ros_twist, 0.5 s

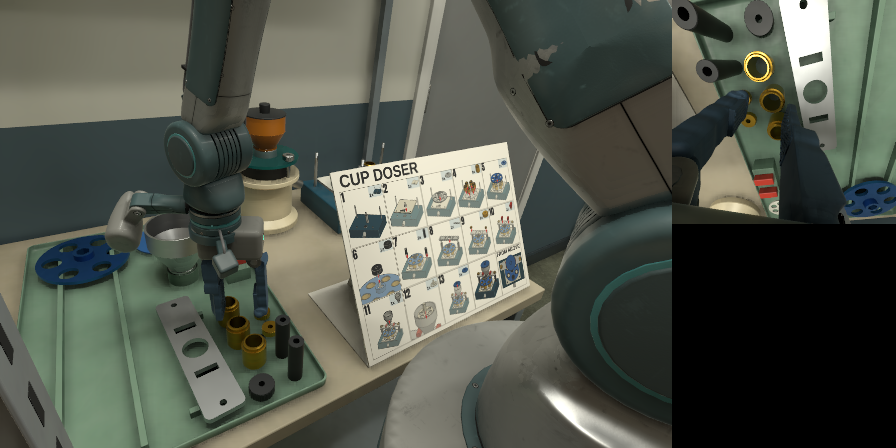R 436 157 74, 0 0 -100, 46 89 0, 44. Base. Camera 1 275 483, 70 -50 -50, -54 -84 8

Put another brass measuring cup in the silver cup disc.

twist: {linear: {x: -0.001, y: -0.001, z: -0.063}, angular: {x: 0.00, y: 0.00, z: 0.00}}
gripper: {position: 0.044}
cmd_vel: {linear: {x: 0.000, y: 0.000}, angular: {z: 0.000}}
